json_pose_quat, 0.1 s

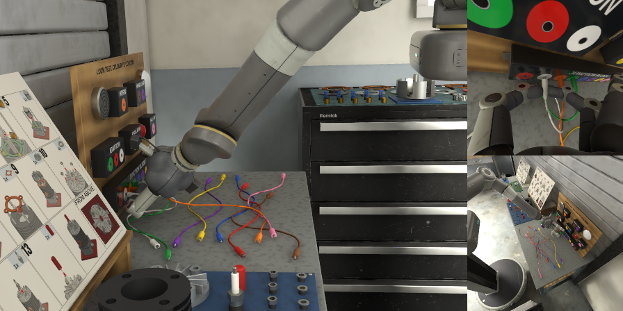R 732 130 53, 75 -31 -59, -5 -91 42, 4, tips 0 -15 157, 30 121 160, 0 13 159, -30 122 160. Base. Camera 275 1131 411, 22 -94 -24, -97 -22 -3
{"arm": {"position": [0.732, 0.130, 0.053], "rotation": [0.204, 0.888, 0.066, 0.407], "gripper": 0.004, "thumb": [0.000, -0.015, 0.157], "index": [0.030, 0.121, 0.160], "middle": [0.000, 0.013, 0.159], "ring": [-0.030, 0.122, 0.160]}, "base": [0.000, 0.000, 0.000]}

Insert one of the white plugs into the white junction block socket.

{"arm": {"gripper": 0.000, "thumb": [0.000, 0.005, 0.143], "index": [0.030, 0.113, 0.167], "middle": [0.000, -0.020, 0.134], "ring": [-0.030, 0.113, 0.166]}}
